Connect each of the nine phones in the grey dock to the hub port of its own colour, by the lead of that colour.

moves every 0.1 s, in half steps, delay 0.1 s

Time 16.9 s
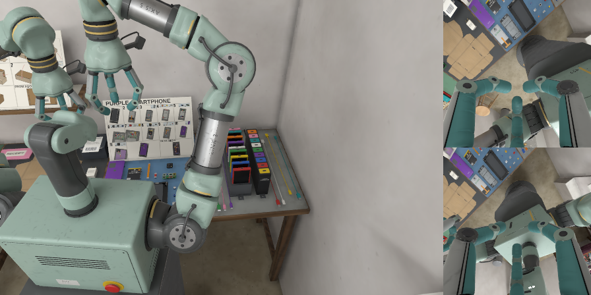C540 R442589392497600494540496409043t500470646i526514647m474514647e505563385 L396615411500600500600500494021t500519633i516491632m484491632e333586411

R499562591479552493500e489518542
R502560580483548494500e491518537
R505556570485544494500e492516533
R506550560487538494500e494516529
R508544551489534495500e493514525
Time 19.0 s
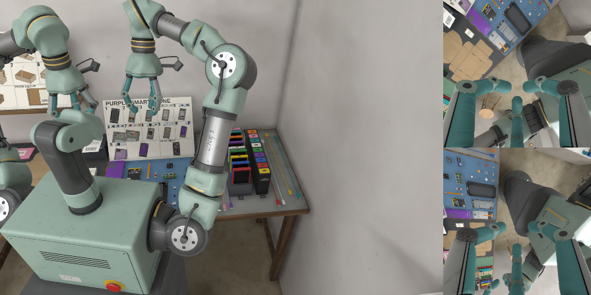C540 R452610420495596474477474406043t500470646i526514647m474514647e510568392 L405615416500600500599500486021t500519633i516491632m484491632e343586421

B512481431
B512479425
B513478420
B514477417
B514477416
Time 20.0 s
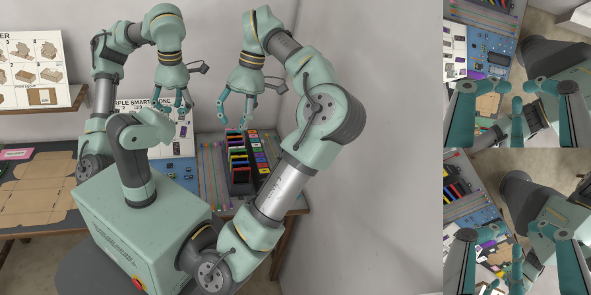C540 R515610402482596481431474432043t500470646i526514647m474514647e548568349 L472615423500600500577500437021t500519633i516491632m484491632e421586460

B510484442
B508487451
B507490462
B505493472
B503495484
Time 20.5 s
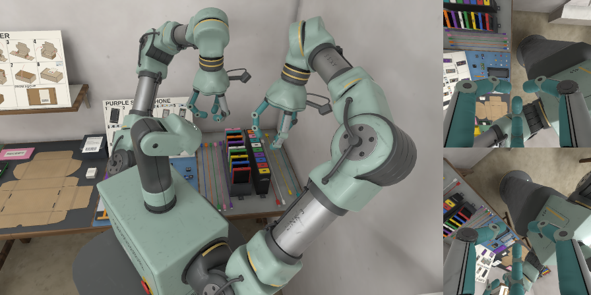C540 R534610388478596485420474447043t500470646i526514647m474514647e556568329 L496615417500600500564500423021t500519633i516491632m484491632e453586463

hold
hold
hold
hold
hold
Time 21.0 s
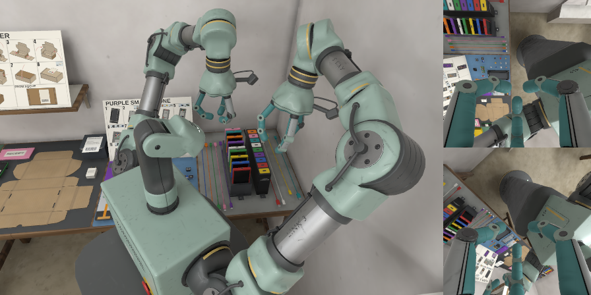C540 R535610386478596486418474449043t500470646i526514647m474514647e557568326 L499615415500600500561500421021t500519633i516491632m484491632e458586463

hold
hold
hold
hold
hold
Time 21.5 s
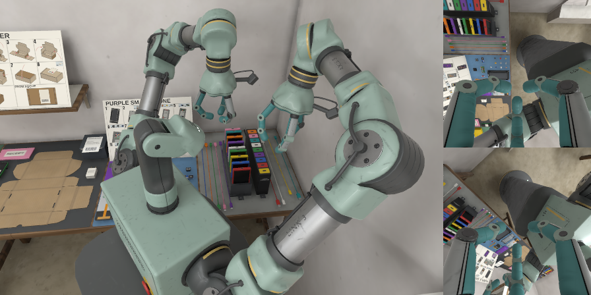C540 R536610386478596485418474449043t500470646i526514647m474514647e557568326 L499615416500600500561500421021t500519633i516491632m484491632e458586463

L507510505502492500500
L520526518502482498500
L543554539505466495500
L562578557507450493500
L576598573509438493500
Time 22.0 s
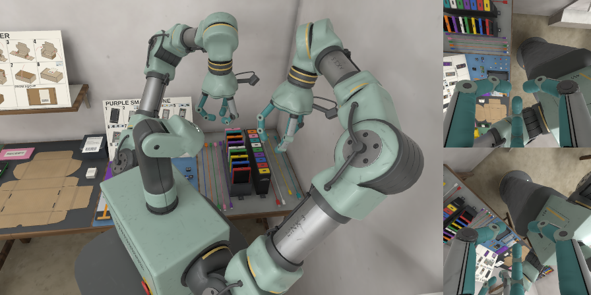C540 R536610386478596485418474449043t500470646i526514647m474514647e557568326 L502618418501600501567500426021t500519633i516491632m484491632e458588464

L585608580511430491500
L587614584511426491500
L589616584511424491500
L589616584511424491500
L591616583513426488500
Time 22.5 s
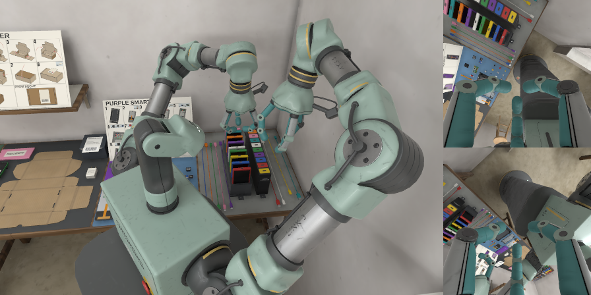C540 R536610386478596485418474449043t500470646i526514647m474514647e557568326 L518639434504600508593500462021t500519633i516491632m484491632e464600471

L591616583513426488500
L591616585513426488500
L591616585513424490500e559586507
L589614584513426490500
L580604577511432491500
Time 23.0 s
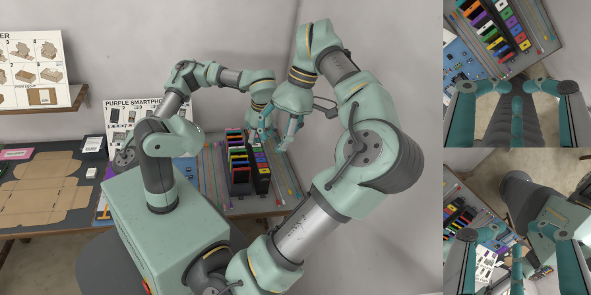C540 R536610386478596485418474449043t500470646i526514647m474514647e557568326 L536662451504598517599494512021t500519633i516491632m484491632e473615475

L569590564511442493500
L548560544507460493500
L527534525505476495500
L511514509
hold
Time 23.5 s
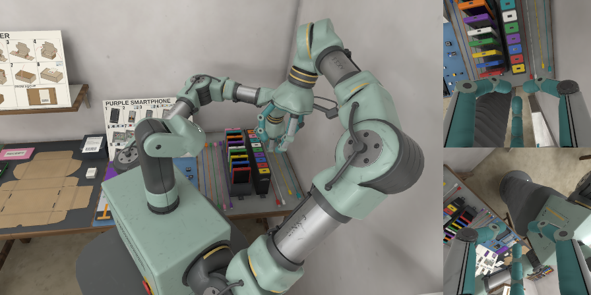C540 R536610386478596485418474449043t500470646i526514647m474514647e556568326 L548678463500597524588489545021t500519633i516491632m484491632e482626474

hold
L500498498
hold
hold
R501496492 L510494487492498501500
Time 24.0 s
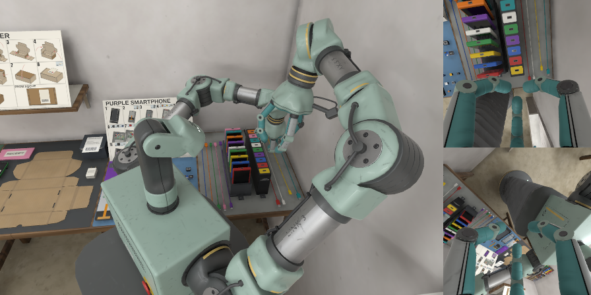C540 R536610386478596485418474449043t500470646i526514647m474514647e557568326 L549679464501597524587488547021t500519633i516491632m484491632e482627474

R504492485500502500500 L527492472484496500500
R505490479502502500500 L558486448466490498500
R505490479 L588484427451486498500
L608484410441482497500
L613496405437482496500
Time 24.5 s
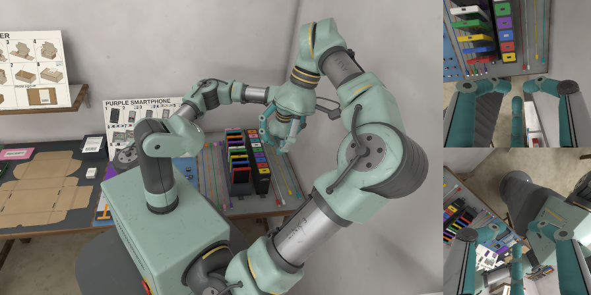C540 R536609384478597486418474450043t500470646i526514647m474514647e557568324 L558677456500600507585496553021t500519633i516491632m484491632e488629471

L595528420447484497500
L569566439459488497500
R496498499 L538610463475494497500
L516642482e511612491
L503662494e501616494
